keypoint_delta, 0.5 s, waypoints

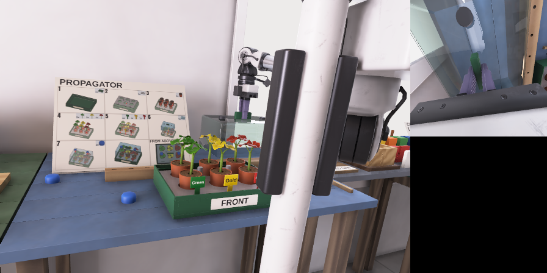R 160 135 1067, 0 100 -1, 37 -1 -93, 14. Base. Camera 301, 2 21 98, 100 -8 0

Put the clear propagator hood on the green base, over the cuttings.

R498388445505500488495501514
